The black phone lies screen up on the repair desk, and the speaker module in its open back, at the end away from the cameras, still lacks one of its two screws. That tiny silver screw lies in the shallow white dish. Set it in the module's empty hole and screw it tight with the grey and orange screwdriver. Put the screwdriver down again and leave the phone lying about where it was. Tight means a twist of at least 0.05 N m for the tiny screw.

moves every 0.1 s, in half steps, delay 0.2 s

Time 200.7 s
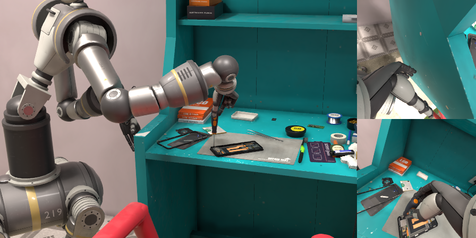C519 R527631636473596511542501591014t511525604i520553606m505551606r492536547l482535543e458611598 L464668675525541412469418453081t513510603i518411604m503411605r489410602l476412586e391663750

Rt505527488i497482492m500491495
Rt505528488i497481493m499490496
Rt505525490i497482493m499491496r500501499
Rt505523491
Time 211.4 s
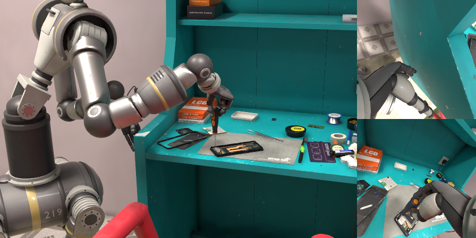C519 R527631635488598518582500557014t513524605i521552606m506550605r491537547l482535543e446622599 L464668675525541412469418453081t513510603i518411604m503411605r489410602l476412586e391663750

R500502504500502500500
R499502503500514500500
R497502499500528500500
R498502496500534500500
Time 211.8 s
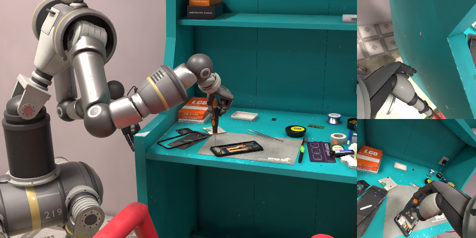C519 R527631636488598518583500556014t513524605i521552606m506550605r491537547l482535543e445622599 L464668675525541412469418453081t513510603i518411604m503411605r489410602l476412586e391663750

R499502498500534500500
R497502499500534500500
R497502499500534500500
R497502499500534500500
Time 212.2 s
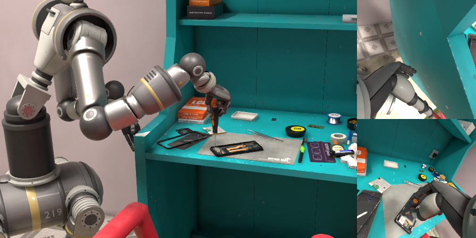C519 R527631636493598520594500534014t513524605i521552606m506550605r491537547l482535543e441625600 L464668675525541412469418453081t513510603i518411604m503411605r489410602l476412586e391663750

R497502499500532500500
R498502501500520500500
R500502500
hold
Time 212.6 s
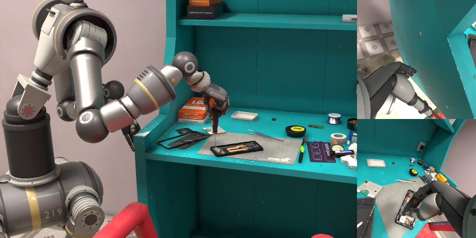C519 R527631635498598521599499511014t513524605i521552606m506550605r491537547l482535543e439627601 L464668675525541412469418453081t513510603i518411604m503411605r489410602l476412586e391663750

hold
hold
R502504499500502500500
R500504500500512500500
R498504501501522502500
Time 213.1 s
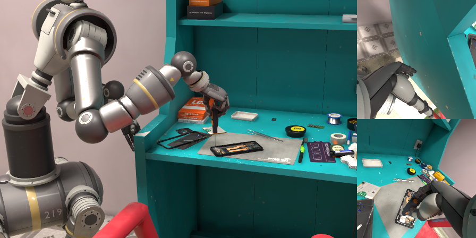C519 R527631635499598521600499509014t513524605i521552606m506550605r491537547l482535543e439627601 L464668675525541412469418453081t513510603i518411604m503411605r489410602l476412586e391663750

R498504501501528502500
R498504501500528500500
R498504501500528500500
R498504501500528500500
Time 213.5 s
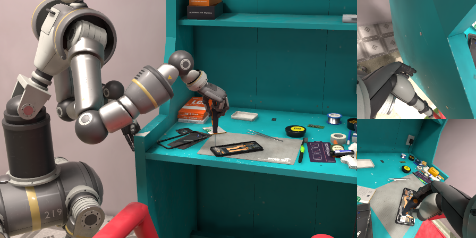C519 R527631635502598522600500493014t513525605i521552606m506550605r491537547l482535543e439628601 L464668675525541412469418453081t513510603i518411604m503411605r489410602l476412586e391663750

R500504500500528500500
R498504501500528500500
R498504501500528500500e504498498
R498504501500528500500
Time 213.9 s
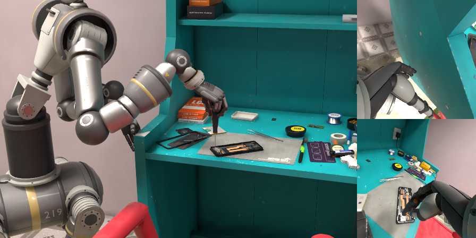C519 R526631635507598521595499470014t513525605i521552606m506550605r491537547l482535543e439629602 L464668675525541412469418453081t513510603i518411604m503411605r489410602l476412586e391663750

R498504501500528500500
R498502501500528500500
hold
R501504502500506500500
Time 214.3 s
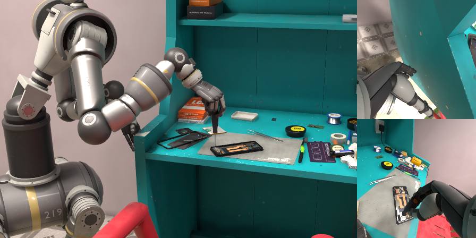C519 R526631635511598519589499454014t513525605i521552606m506550605r491537547l482535543e440628602 L464668675525541412469418453081t513510603i518411604m503411605r489410602l476412586e391663750

hold
hold
R500504500501512502500
R498504501501526502500
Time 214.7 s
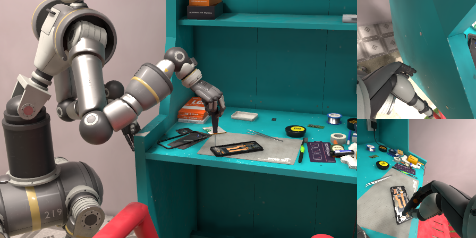C519 R526631635512598518586499449014t513525605i521552606m506550605r491537547l482535543e441628602 L464668675525541412469418453081t513510603i518411604m503411605r489410602l476412586e391663750

R498504501500532500500
R498504501498532501500
R498504501498530501500 L500500500
R498504501500528500500
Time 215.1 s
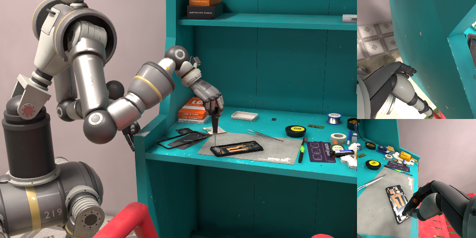C519 R526631635515598516575499434014t513525605i521552606m506550605r491537547l482535543e444628603 L464668675525541412469418453081t513510603i518411604m503411605r489410602l476412586e391663750

R498502501500518500500
hold
hold
R501498502e504486494
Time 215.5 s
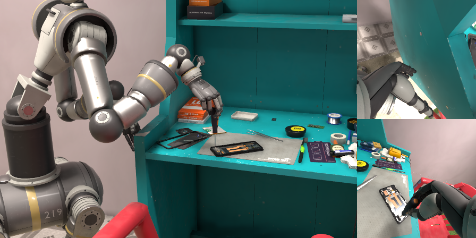C519 R525631635517598513564499423014t513525605i521552606m506550605r491537547l482535543e448628603 L464668675525541412469418453081t513510603i518411604m503411605r489410602l476412586e391663750

R503492501501494502500e498478483
R504494498501462502500e472482481
R503496496500428500500
R504498495500412500500
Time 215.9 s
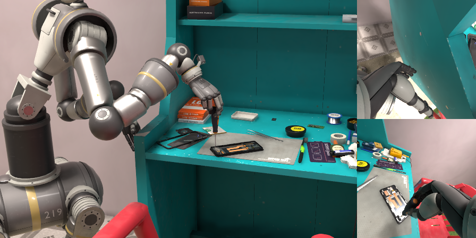C519 R526630635515598515572500431014t513524605i521552606m506550605r491537547l482535543e446624601 L464668675525541412469418453081t513510603i518411604m503411605r489410602l476412586e391663750

R506500499499410498500
R507500501501410497500
R506500499500410500500
R507500501500410500500
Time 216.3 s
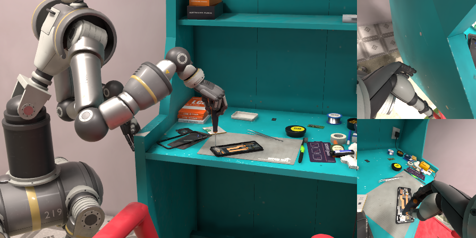C519 R526630635504598521598500482014t513524605i521552606m506550605r491537547l482535543e439625600 L464668675525541412469418453081t513510603i518411604m503411605r489410602l476412586e391663750

R505500504500408500500
R505500504499408498500
R505500504499414498500
R502502504502446499500
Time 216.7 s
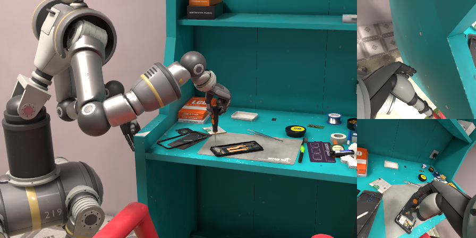C519 R527630636490598519588500548014t513524605i521552606m506550605r491537547l482535543e442620597 L464668675525541412469418453081t513510603i518411604m503411605r489410602l476412586e391663750

hold
hold
R500502500
R500502500
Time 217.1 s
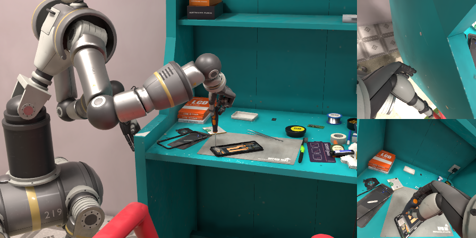C519 R527630636485598515568499573014t513524605i521552606m506550605r491537547l482535543e449615596 L464668675525541412469418453081t513510603i518411604m503411605r489410602l476412586e391663750

hold
hold
R499500498
R498502496
R496502497
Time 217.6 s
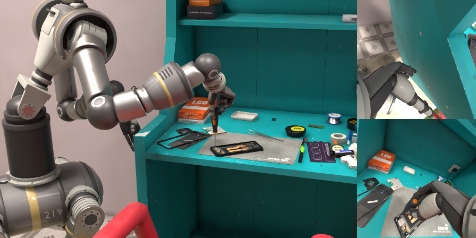C519 R527630636485598515568499573014t513524605i521552606m506550605r491537547l482535543e449615596 L464668675525541412469418453081t513510603i518411604m503411605r489410602l476412586e391663750

hold
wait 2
R502500499
hold
hold
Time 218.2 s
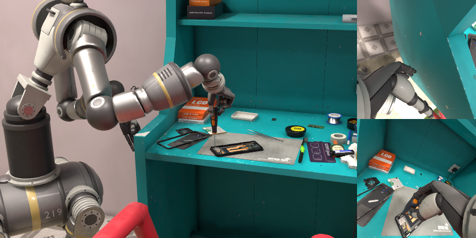C519 R527631635484598515568499573014t513524605i521552606m506550605r491537547l482535543e448616596 L464668675525541412469418453081t513510603i518411604m503411605r489410602l476412586e391663750

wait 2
R500502500
R500504500
R500504500
R500504500
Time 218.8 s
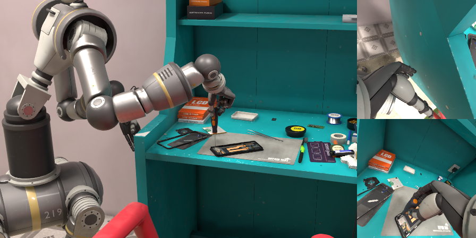C519 R527631635485598515568499573014t513524605i521552606m506550605r491537547l482535543e448616596 L464668675525541412469418453081t513510603i518411604m503411605r489410602l476412586e391663750

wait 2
R499502498498508501500
R499502498498514501500
R498502501500518500500
R500502500500520500500
